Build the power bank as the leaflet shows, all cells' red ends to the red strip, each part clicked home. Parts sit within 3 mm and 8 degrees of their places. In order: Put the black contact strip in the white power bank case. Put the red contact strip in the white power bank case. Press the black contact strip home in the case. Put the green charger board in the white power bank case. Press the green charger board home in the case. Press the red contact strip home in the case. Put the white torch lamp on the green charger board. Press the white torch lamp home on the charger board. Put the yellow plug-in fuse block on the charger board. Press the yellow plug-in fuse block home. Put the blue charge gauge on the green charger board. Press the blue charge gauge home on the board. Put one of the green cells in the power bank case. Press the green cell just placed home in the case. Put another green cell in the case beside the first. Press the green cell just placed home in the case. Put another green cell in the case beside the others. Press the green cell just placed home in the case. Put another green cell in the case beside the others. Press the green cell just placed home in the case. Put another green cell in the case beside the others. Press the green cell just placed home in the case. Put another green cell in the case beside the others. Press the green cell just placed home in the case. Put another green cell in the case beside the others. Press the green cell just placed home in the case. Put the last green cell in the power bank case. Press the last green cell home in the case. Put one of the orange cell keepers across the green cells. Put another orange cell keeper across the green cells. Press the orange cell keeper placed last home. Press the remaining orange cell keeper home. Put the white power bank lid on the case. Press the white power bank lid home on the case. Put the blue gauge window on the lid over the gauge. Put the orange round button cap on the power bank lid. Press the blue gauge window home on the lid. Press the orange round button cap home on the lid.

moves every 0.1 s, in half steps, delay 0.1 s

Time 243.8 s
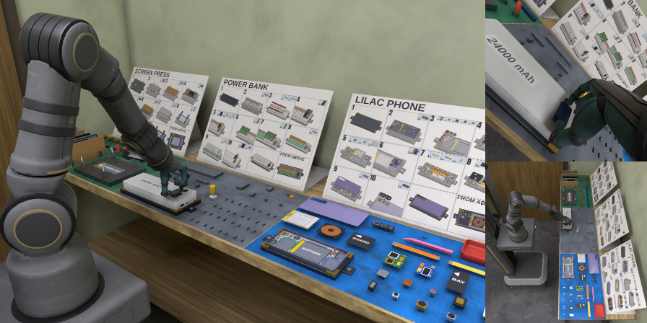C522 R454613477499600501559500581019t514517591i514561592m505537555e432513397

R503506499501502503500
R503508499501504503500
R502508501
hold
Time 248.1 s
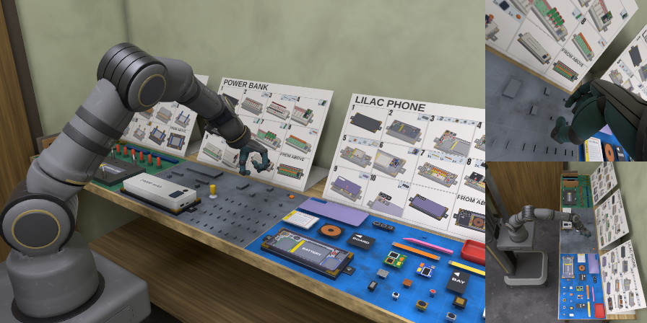C522 R508604485499600500588501547012t514522591i515555592m505536562e456525403

R627538519499528497500t500502499i500498499m500500499
R596568515501522498500t501501500i500502500m500500501
R559582510
R531578504501508498500t500500501
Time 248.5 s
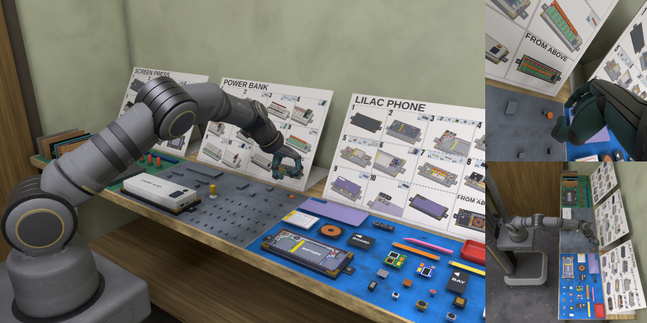C522 R529611488499600500595502532009t515523590i515554591m505536562e466540411

R512552503
hold
R500508500501500498500
hold
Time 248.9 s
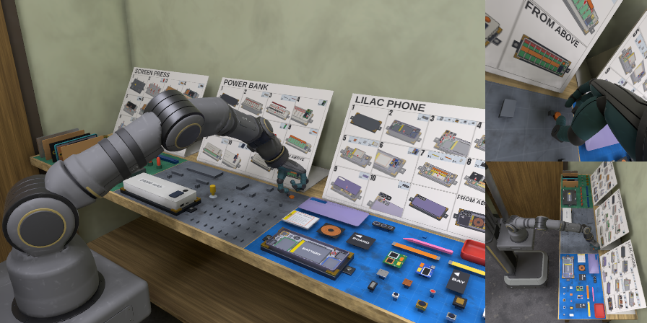C522 R531620488499600500596501530010t514523591i515555591m505536563e468546415

hold
R500498500
hold
hold
R500496500
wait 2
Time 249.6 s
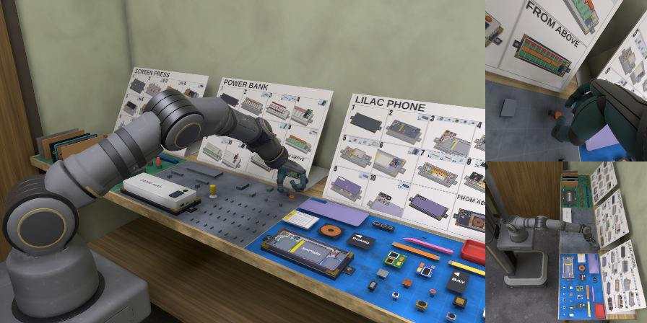C522 R531620488500600500595500530010t514523591i515556591m505536563e468546415

hold
R500500500
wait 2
R498516499
R498528499
R498528499
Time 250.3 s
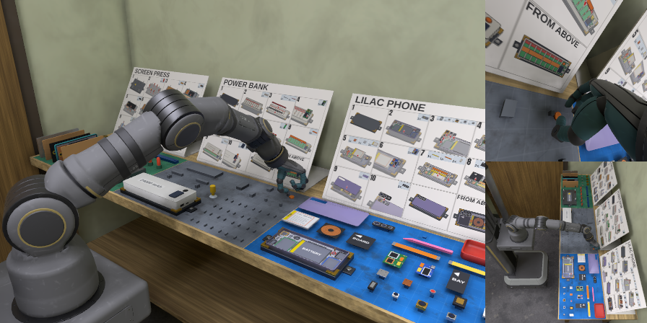C522 R531620488500600500595500530010t514523591i515556591m505536563e468546415

hold
hold
hold
hold
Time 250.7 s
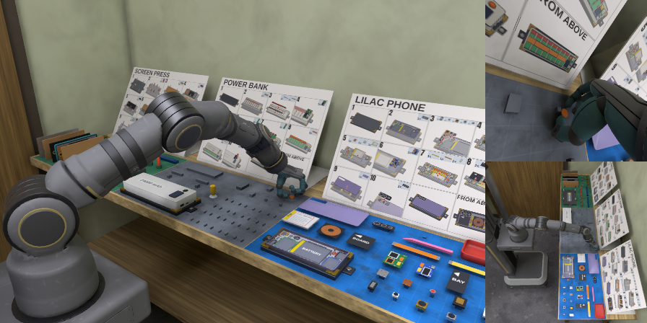C522 R531623488500600500595500530010t514523591i515556591m505536563e468547415

Rt500505500i500495501
hold
Ri500495500
Ri501494500
Ri501494500
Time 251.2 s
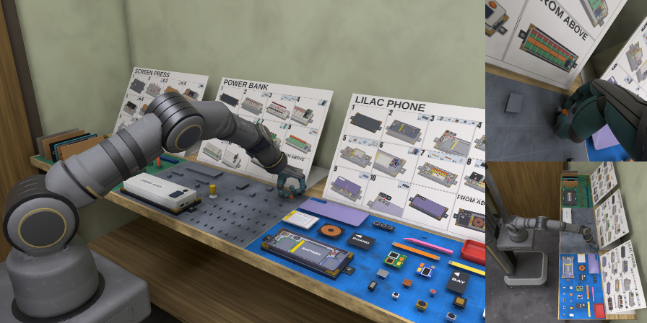C522 R531623488500600500595500530003t514528591i515551592m505536562e468547415

Rt500498499i500498499
Rt501502497i501497497m500500498
Rm500500497
R500496500t501505498i501496498
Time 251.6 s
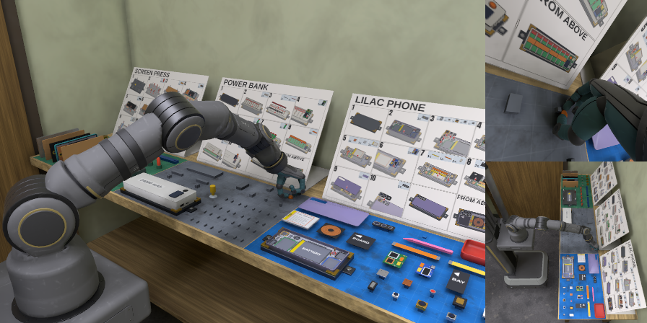C522 R531623488500600500595500530004t515526590i516548592m505536561e468547415

R500490500t500504499i500497499m500500497
R500480500t500503499
R500470500t500503499m500500498
R500470500
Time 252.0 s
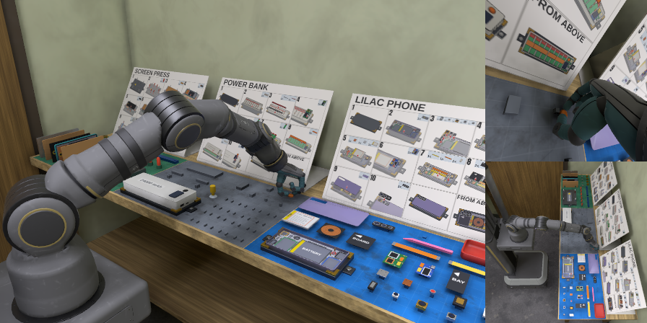C522 R530622488500600500595500530004t515526590i515549592m505537558e468547415

hold
hold
hold
hold
R487464499e497482488
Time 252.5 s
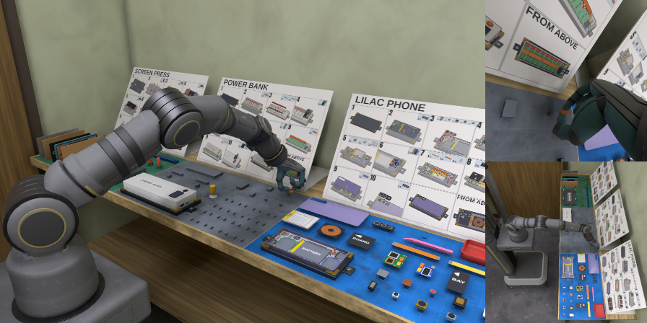C522 R530619488500600500595500530004t515526590i515549592m505536557e468545415

R470430498
R431414494
R393424491
R361452489
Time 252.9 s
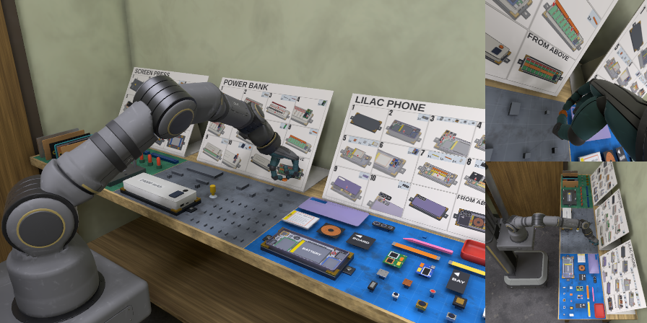C522 R524608488500600500595500530004t515526590i515549592m505536557e465540412

R345476486
R336492487
R334498486t501504499m500500499e429444483
R334500486i501496498e433454484
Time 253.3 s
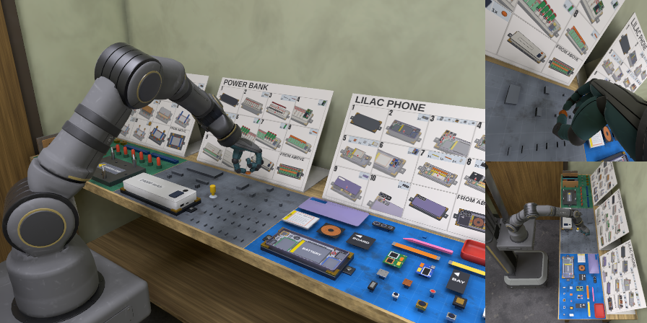C522 R498604486500600500595500530004t515526590i515549592m505536557e453525408

R336502487t501505498m500501498
R344510488t500505498
R359522490m500501498
R395542492
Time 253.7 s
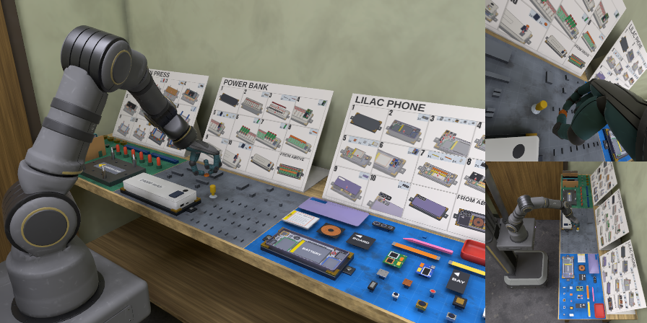C522 R471605484500600500595500530004t515527591i516549592m505537555e442518406

R432552495
R467544497t500503499i500497499
Rm500499501
Rm500499502
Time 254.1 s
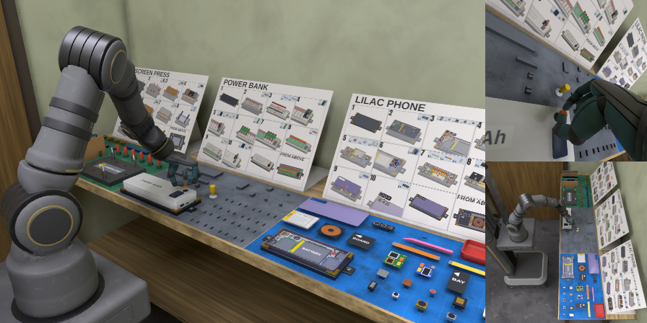C522 R459612483500600500596500530004t515527591i515549592m505538554e439519409

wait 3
R503500499
R504500500
hold
hold
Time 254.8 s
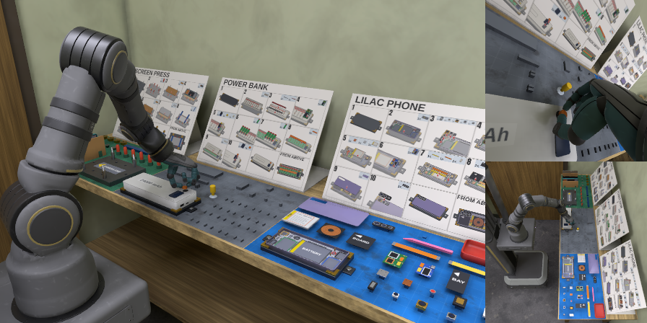C522 R459613483500600500595500530003t515527591i515549592m505537556e439519409

hold
R500502500
R500506500
R500508500
R503508499
